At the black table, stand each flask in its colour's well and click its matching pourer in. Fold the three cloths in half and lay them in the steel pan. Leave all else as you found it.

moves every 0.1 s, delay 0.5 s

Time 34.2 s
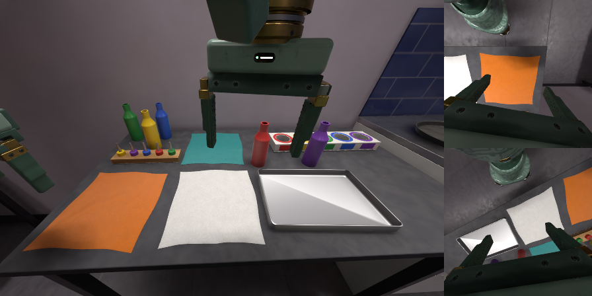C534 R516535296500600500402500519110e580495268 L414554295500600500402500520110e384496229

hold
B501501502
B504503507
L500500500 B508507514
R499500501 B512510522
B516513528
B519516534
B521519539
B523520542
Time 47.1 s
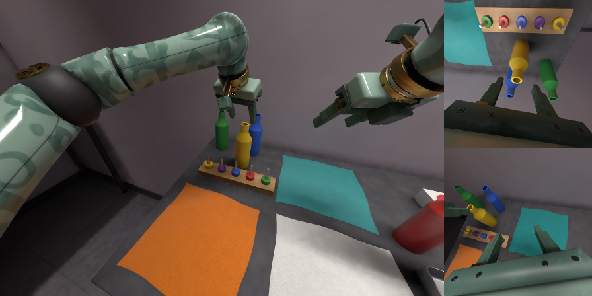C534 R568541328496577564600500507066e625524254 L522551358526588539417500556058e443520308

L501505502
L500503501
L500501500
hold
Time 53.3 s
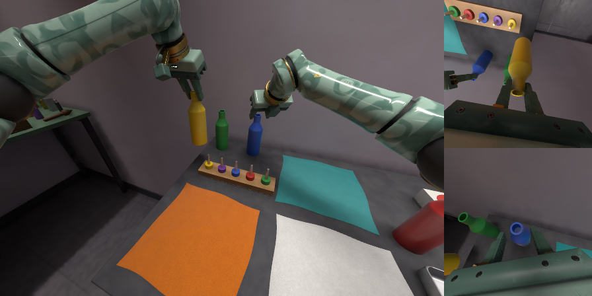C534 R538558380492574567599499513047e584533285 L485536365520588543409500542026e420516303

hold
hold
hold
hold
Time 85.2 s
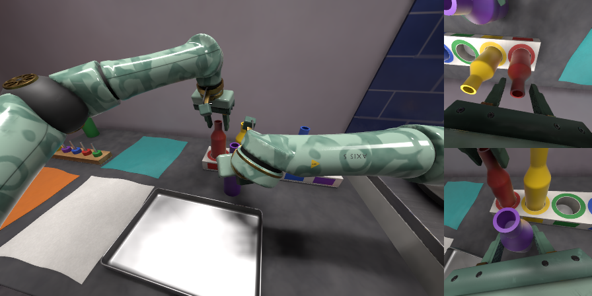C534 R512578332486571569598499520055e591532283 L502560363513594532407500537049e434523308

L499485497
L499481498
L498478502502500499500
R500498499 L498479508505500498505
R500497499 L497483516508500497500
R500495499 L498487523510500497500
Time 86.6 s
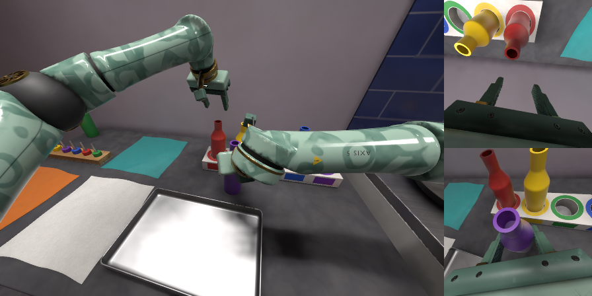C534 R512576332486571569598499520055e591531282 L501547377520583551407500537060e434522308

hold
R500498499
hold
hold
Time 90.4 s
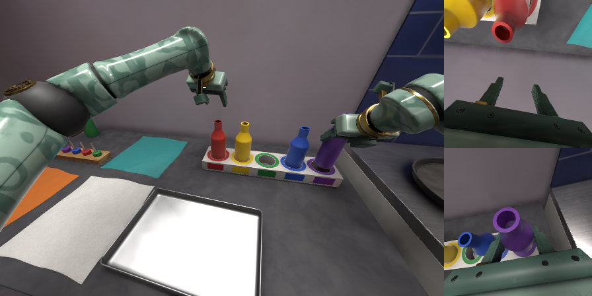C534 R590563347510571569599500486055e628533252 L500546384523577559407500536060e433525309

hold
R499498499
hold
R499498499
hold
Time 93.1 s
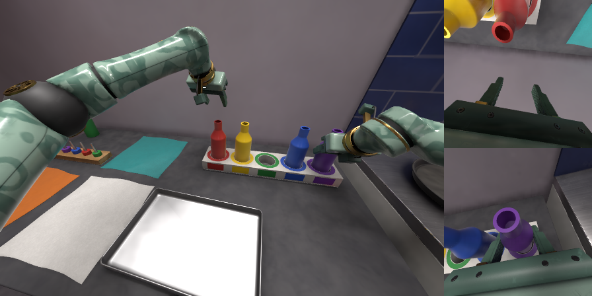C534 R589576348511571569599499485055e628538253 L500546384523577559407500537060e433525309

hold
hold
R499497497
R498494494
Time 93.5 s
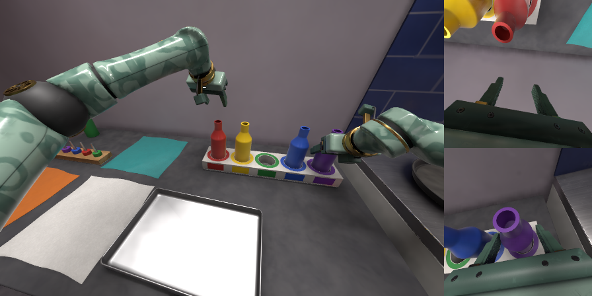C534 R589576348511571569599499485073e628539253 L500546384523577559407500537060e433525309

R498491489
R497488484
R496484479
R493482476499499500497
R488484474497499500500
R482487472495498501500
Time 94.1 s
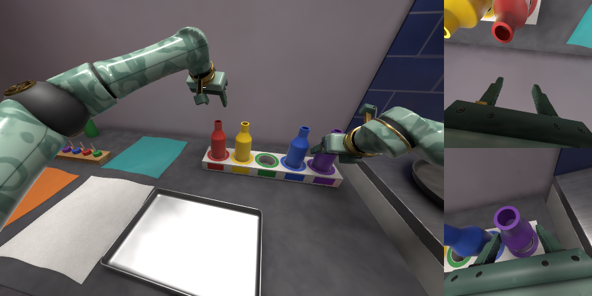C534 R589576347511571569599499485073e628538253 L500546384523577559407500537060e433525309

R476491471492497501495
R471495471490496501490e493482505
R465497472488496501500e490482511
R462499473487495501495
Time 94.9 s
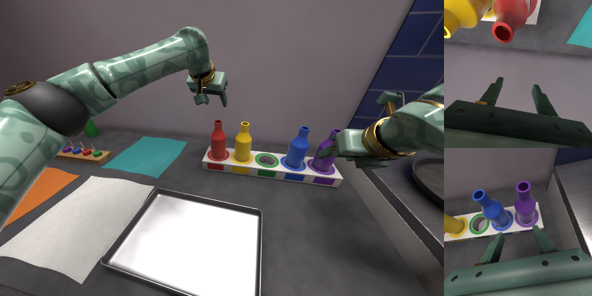C534 R578565327507578563599499489060e630530248 L500546384523577559407500537060e433525309

R463505500492495501500
R470504502494496501500
R479502502496497500500
R487501501497498500497
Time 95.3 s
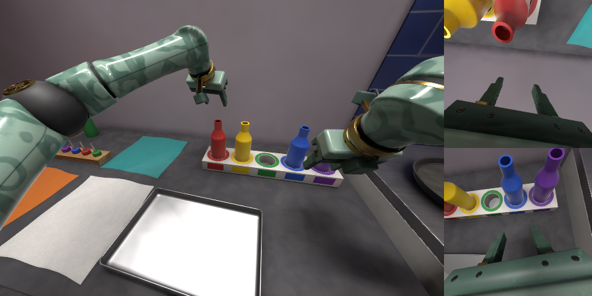C534 R561565317503588548600499496052e622524256 L500546384523577559407500537060e433525309

R493500500
hold
hold
hold
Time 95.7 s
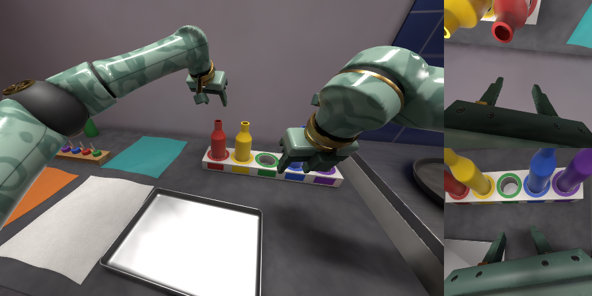C534 R546566317499593537600500503052e612522267 L500546384523577559407500536060e433525309

R500499500500499500500
hold
hold
R500500499
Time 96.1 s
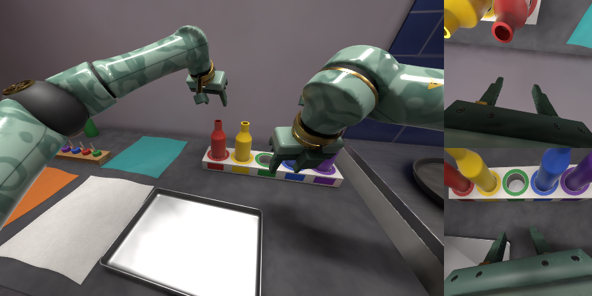C534 R542567317499594534600500505049e609521269 L500546384523577559407500537060e433525309

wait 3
R501500500
hold
hold
R500499499
hold
hold
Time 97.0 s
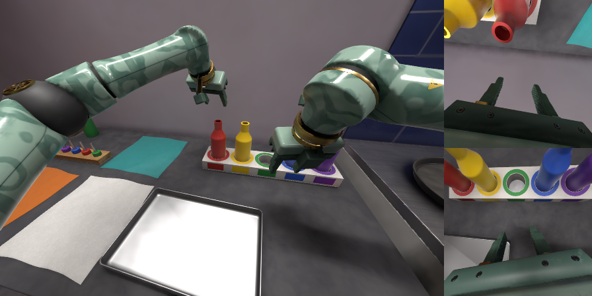C534 R542567317498594534600500506049e609521269 L500546384523577559407500537060e433525309

B500504501
B501511502
B502519502
B502526504
B502533505
B503540506
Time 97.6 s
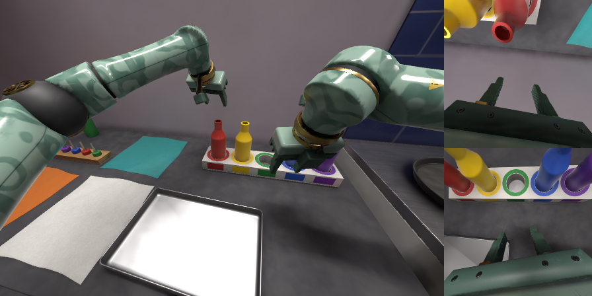C534 R543567318498594534600500506049e609522269 L500546384523577559407500537060e433525309

B504547507
B504553508
B504559509
B505563510
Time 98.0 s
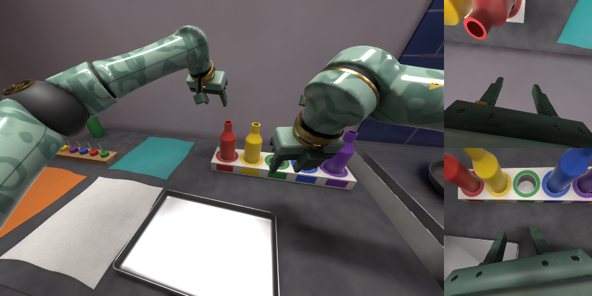C534 R543567318498594534600500506049e611522268 L500546384523577559407500536060e434525308

B505566511
B505569511
B505571511
B505572511
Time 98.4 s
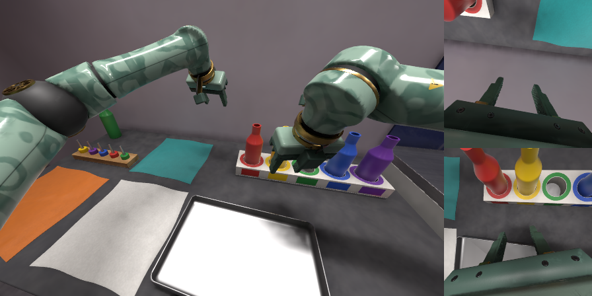C534 R543567318498594534600500506049e612522268 L500546384523577559407500536060e436525308

B505573511
B505572511
B505570511
B505568511
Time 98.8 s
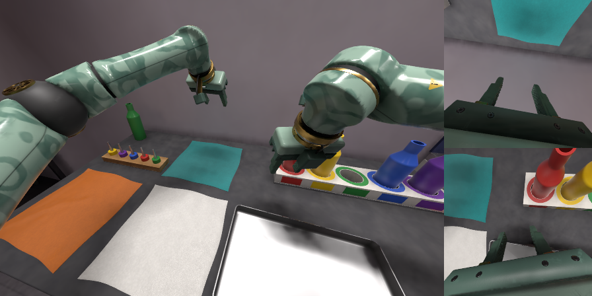C534 R543567318498594534600500506049e613522268 L500546384523577559407500536060e437525308

B505565510
B504561509
L501499499501500500500 B504556509
B504550508
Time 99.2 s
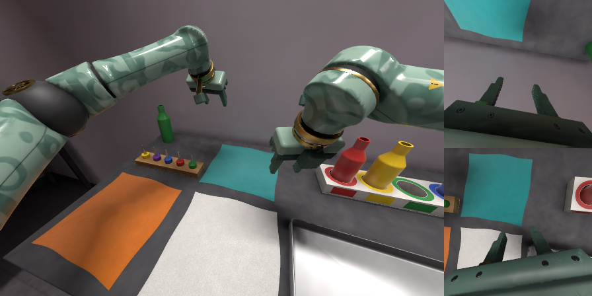C534 R543567318498594534600500506049e613522267 L500546384523577559407500537060e437525308

B504544507
B503537506
B502530505
B501523503
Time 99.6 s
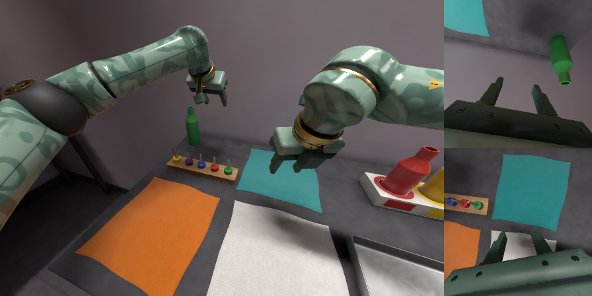C534 R543567318498594534600500506049e612522268 L500546384523577559407500537060e436525308

B501515502
hold
hold
hold
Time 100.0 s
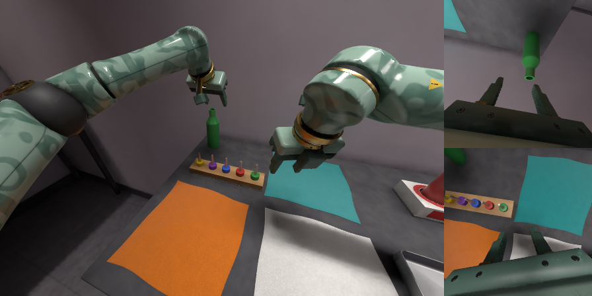C534 R543567318498594534600499506049e611522268 L500546384523577560407500537060e435525308

hold
hold
hold
hold
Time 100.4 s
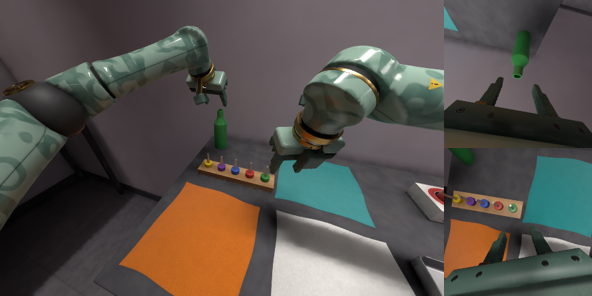C534 R543567318498594534600500506049e609521269 L500546384524577560407500537060e433525309

L500501501
L501505502500500500497
L502509505
L502513508500501500496
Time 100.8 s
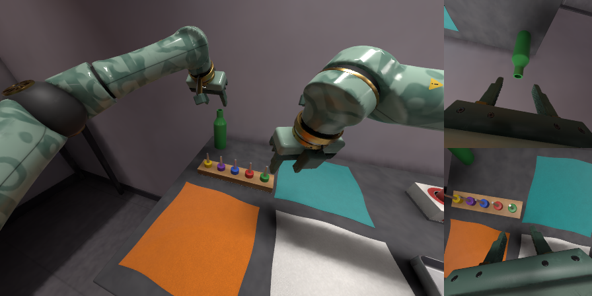C534 R543567318498594534600500506049e609522269 L500546384523577560407500537060e433525309

L502517510
L503518511501500499496
L504518511
L504516510
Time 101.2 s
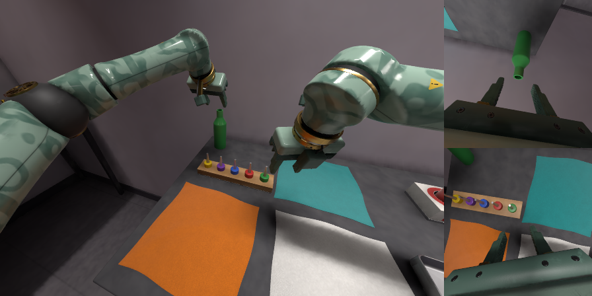C534 R543567318498594534600500506049e609522269 L501547385523577560407500537057e433526309

L503512508500501500500
L503508506500501500497
L502505504
L501503502
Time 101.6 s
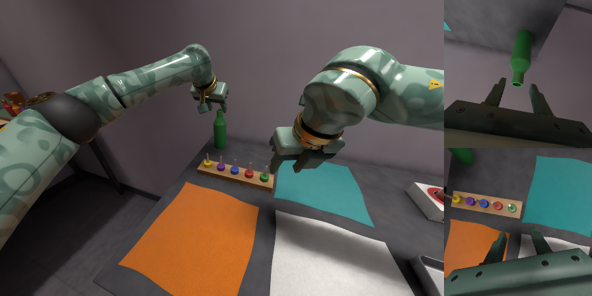C534 R543567318498594534600500506049e609522269 L502555390524576560407500537049e435530310

L500501501
hold
hold
hold
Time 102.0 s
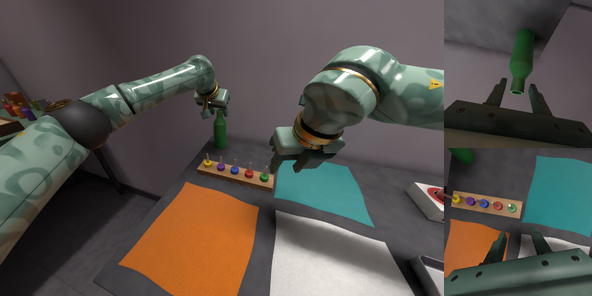C534 R543567318498594534600500506049e609522269 L503560393525577559407501538046e438533311

hold
hold
L499499499
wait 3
L500499499500500500460
L500499499500500500460
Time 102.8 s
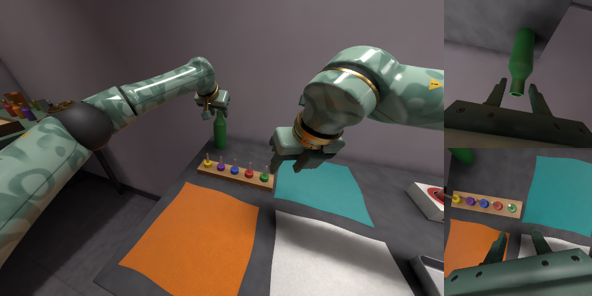C534 R543567318498594534600500506049e609522269 L503561394525576560407501538046e439534311

L500499500500500500460
hold
hold
hold
hold
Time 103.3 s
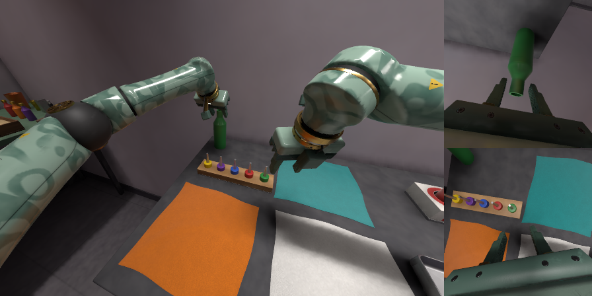C534 R543567318498594534600500506049e609522269 L503561394525576560407501538041e439534311

hold
L500498499
L500497499
L500496499
L500494499
L500493499
L500493499
L500493499
L500493498
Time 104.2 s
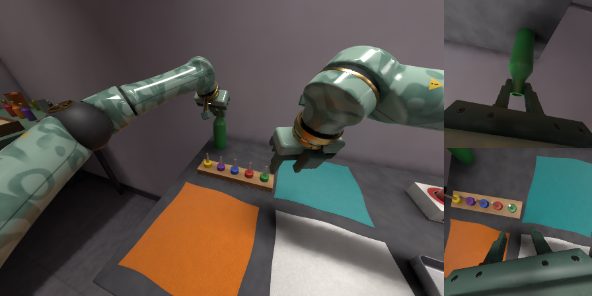C534 R543567318498594534600500506049e609522269 L503561394525577559407501538026e439534311

L500495498
L499496499501499500500
hold
L500498499500500500500
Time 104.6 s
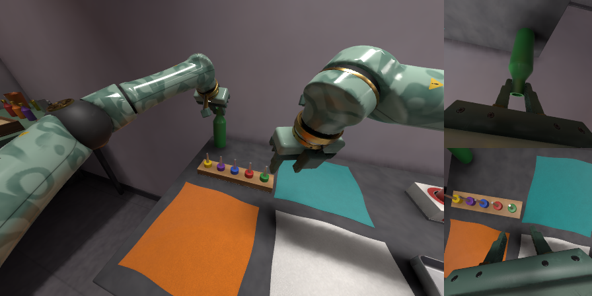C534 R543567318498594534600500506049e609522269 L503559394525577559407501538026e440533311

hold
hold
L498496498
L496492497
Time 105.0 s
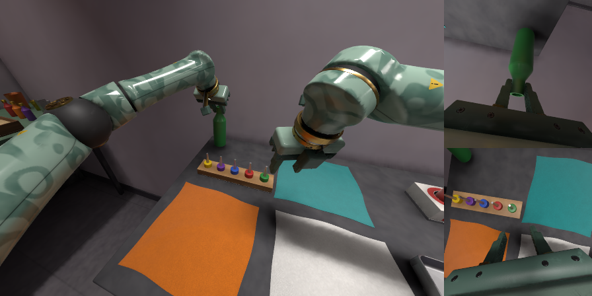C534 R543567318498594534600500506049e609522269 L503557394524576560407500537026e440532311

L493486496
L490482495
L486478492
L481476489
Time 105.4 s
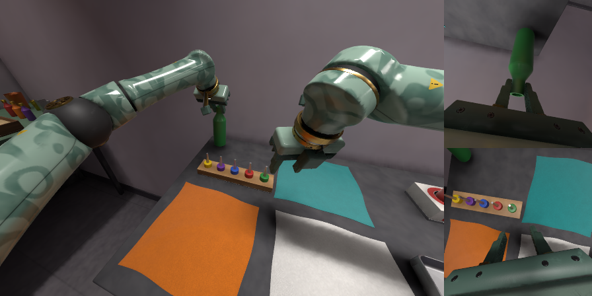C534 R543567318498594534600500506049e609522269 L503557394524576560407500537026e440532311

R498500500500499500500 L476475486500499499500
R495500502 L473476483
R490501506500497500500 L469479481500498500500e468488489
R485502510499495499500 L467482478500498500500
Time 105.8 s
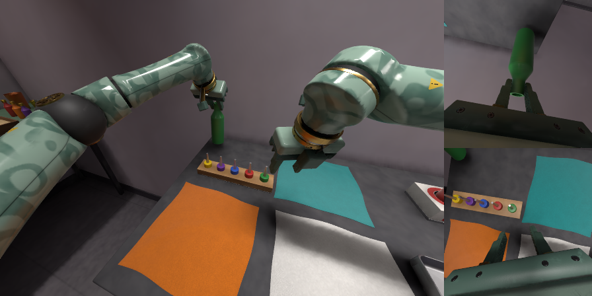C534 R543567318498594534600500506049e609522269 L501552393524576560407500537026e438530311

R480504514499493499500 L467485475500498500500
R475504518499491500497 L468488472500498500500
R473505520499491500500 L471492469500498500500
R472505521499490500500 L473495468500498500500
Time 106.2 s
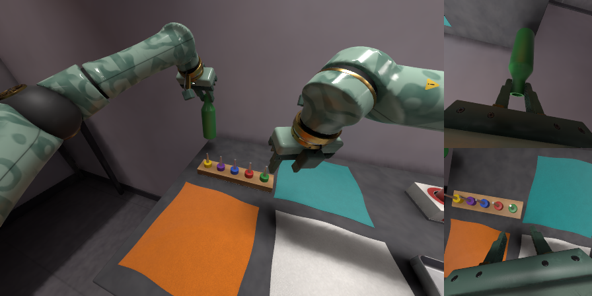C534 R542567318498594534600500507049e608522270 L491543387524576560407501536026e428526308

R471506521499490500500 L477497470
R470506521498490500500 L482498475499499500500
R470506522499490500500 L488499482
R471506521499490500500 L493499488500499500500
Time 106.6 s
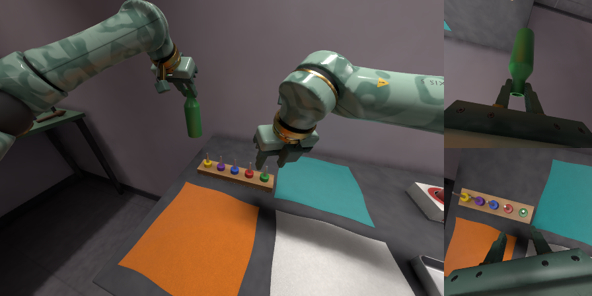C534 R534569324495595532599499517047e601522275 L477536377522576561406500534026e413523302

R472505521499490500497 L497499494
R473504520499490500500
R476504517499491500500
R481504513500493500500
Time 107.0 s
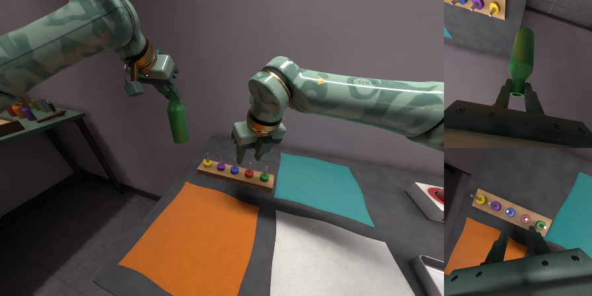C534 R522571334492596528595499531046e588524282 L467535365521576561405500532026e401523295

R487502509500496500500
R492501506500497500500
R496500503
hold
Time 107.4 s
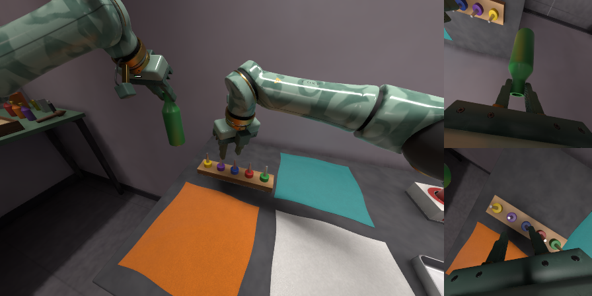C534 R510574343488596524590500544043e573527286 L466535362520576561405500531026e399523293

R500499499
hold
hold
hold
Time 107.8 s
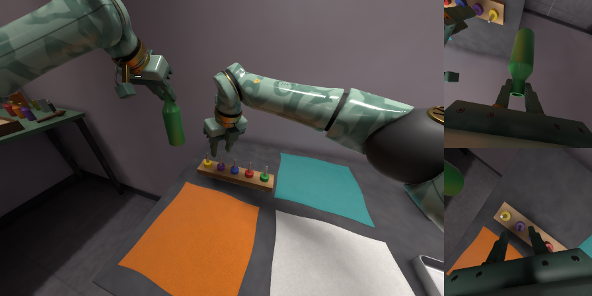C534 R503576348487597521586500551043e563528287 L466535362520576561405500531026e399523293

R500501499
R500504499
R501508500
R501512500
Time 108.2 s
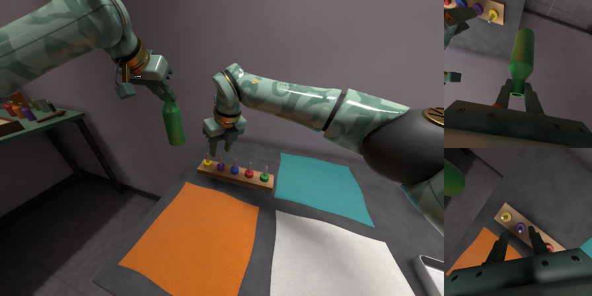C534 R503576348487597522586500552043e563528287 L466535362520577561405500531026e399523293

R501516500501501500500
R501518500
R501518500
R501516500
R501514499
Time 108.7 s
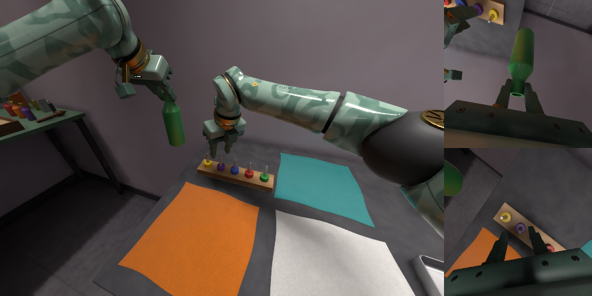C534 R503577348487597522586500552043e563529287 L466535362520576561405500531026e399523293

R501512499501500500497
R501509499501500500497
R500507500
R500505499
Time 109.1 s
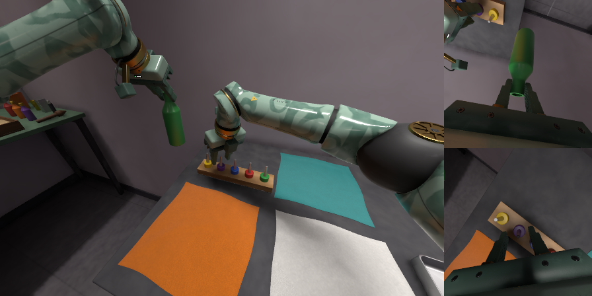C534 R503585348487597523586500551043e565534288 L466535362520577561405500531026e398523293

R500502499
R500500499
hold
hold
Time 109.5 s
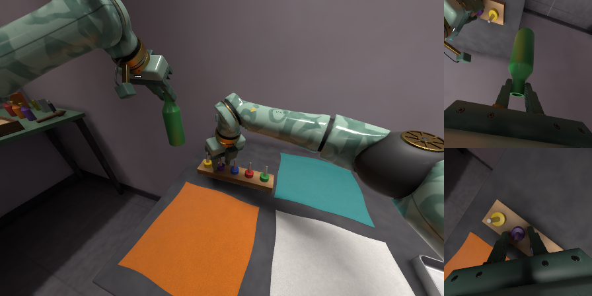C534 R504591348487596523586499551040e566537288 L466535362520576561405500531026e398523293

hold
hold
hold
R499499499
hold
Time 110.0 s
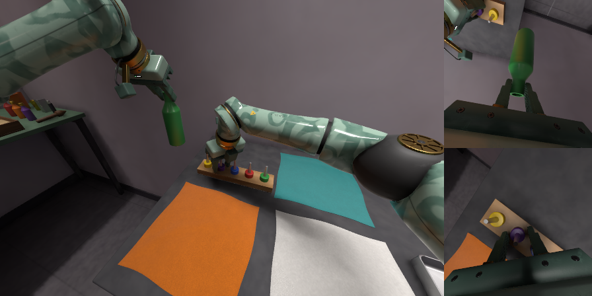C534 R504592348487596523586499551040e566538288 L466535362520577561405500531026e399523293

hold
hold
R500499499500500500460
hold
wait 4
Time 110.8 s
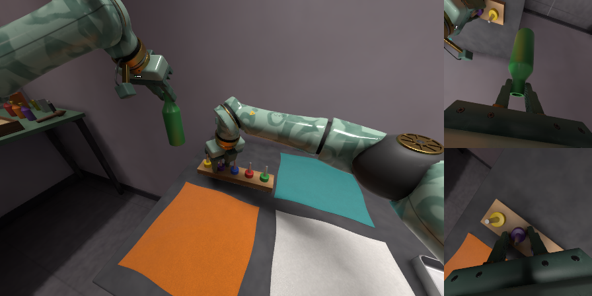C534 R503592348487596523586499551040e565538288 L466535362520577561405500531026e399523293

R500497500
R500495500
R500492499
R501490499
R501487499
R501483498
R503478496
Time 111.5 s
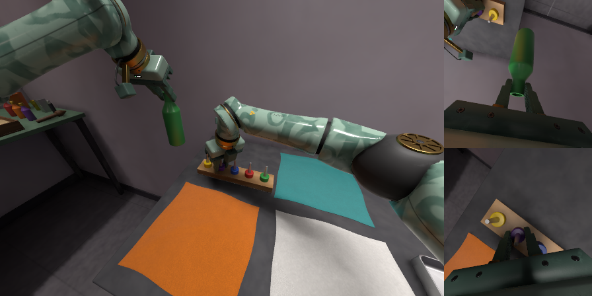C534 R503592348487596523586499551027e565538288 L466535362520577561405500531026e399523293

R505475494
R510471491500501500500
R517470488500503500500
R525471486500506500500
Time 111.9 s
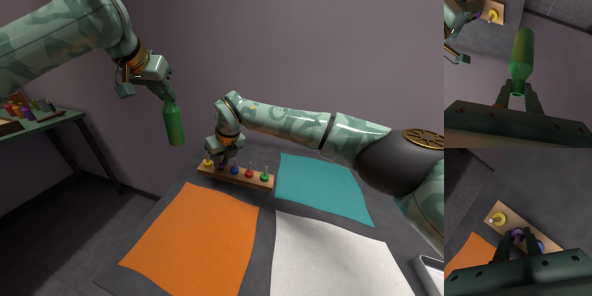C534 R504588348487596523586499551027e565535288 L466535362520576561405500531026e398523293

R532473485499508500500
R538477484499510500500
R542480483499512499500
R545482482499514499500
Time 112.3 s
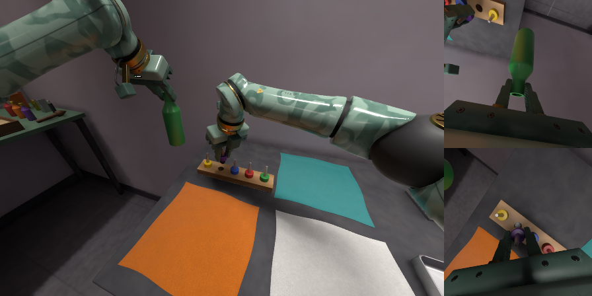C534 R506578346487596523586499550027e568529287 L466535362520576561405500531026e399523293

R546482483499514500500
R546483483499514500500
R546483483499514499500
R545482483500514499500
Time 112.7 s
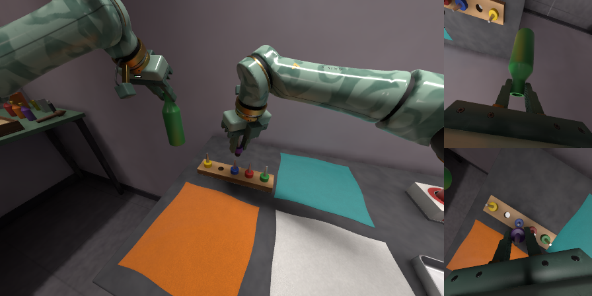C534 R519567340489596525591500540027e581522283 L466535362520576561405500531026e399523293

R543483483500513500500
R538486485499512500500
R532488488499510499500
R522491491499507499500
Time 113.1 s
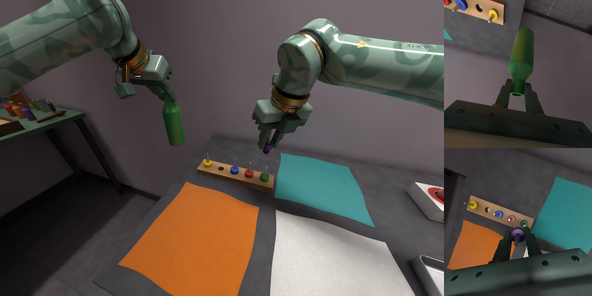C534 R535560334494596526597500524027e597517275 L466535362520576561405500531026e398523293

R514494494500504500500
R507498497500502500500
hold
R500499499
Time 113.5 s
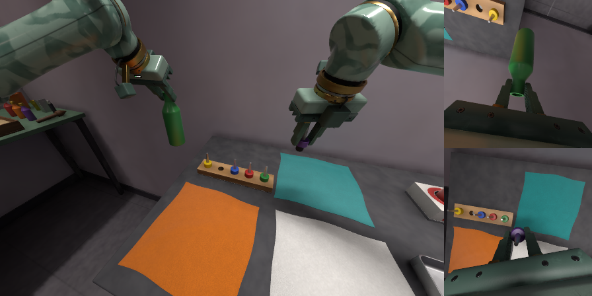C534 R556553327499596527600500503027e609513265 L466535362520576561405500531026e398523293

hold
hold
B500497500
B499491499
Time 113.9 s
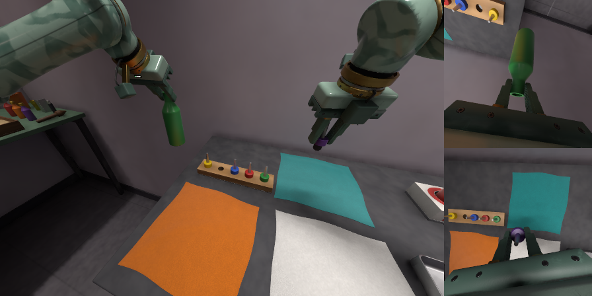C534 R562550324501597526600500496027e612512261 L466535362520576561405500531026e398523293

B498484497
B498477496
L501498498 B498470496
B497464495
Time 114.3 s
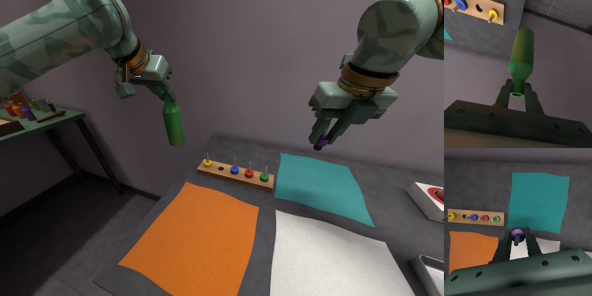C534 R562550324502597526600499496027e612512261 L466535362520576561405500531026e398523293

B496459494
B496453493
B495448492
B495444492
